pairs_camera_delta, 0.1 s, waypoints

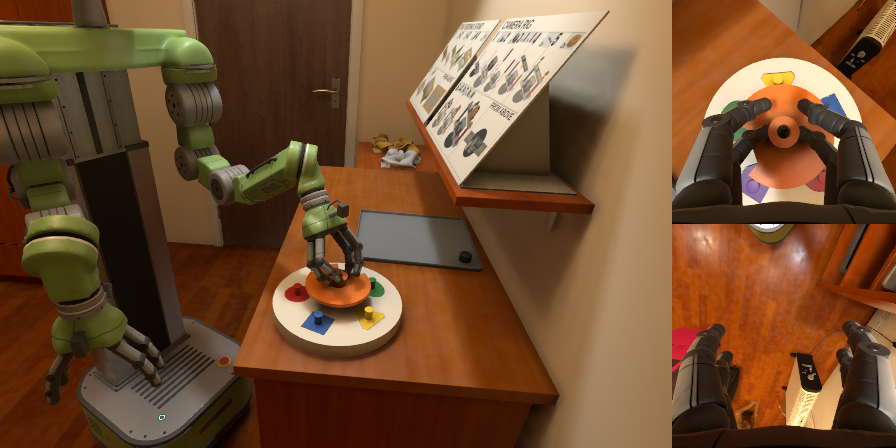R -375 256 621, -3 89 46, 97 -9 24, 126, tips 18 -74 147, 18 74 147, -18 74 147, -18 -74 147. L 13 106 782, 34 94 -3, -78 27 -57, 28, tips 18 22 147, 18 -22 147, -18 -23 147, -18 23 147. Base. Camera 551, 3 -89 -46

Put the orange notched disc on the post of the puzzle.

R: position x=+0 y=+0 z=+0 rotation rx=+0.3 ry=-0.2 rz=-0.2 | L: position x=-1 y=+17 z=+9 rotation rx=+0.5 ry=-0.7 rz=-0.3 grip=+1 thumb thumb_x=+0 thumb_y=+0 thumb_z=+0 index index_x=+0 index_y=+0 index_z=+0 middle middle_x=+0 middle_y=+15 middle_z=-5 ring ring_x=+0 ring_y=-15 ring_z=-5 | base forward=+0 left=+0 turn_left=+0.0
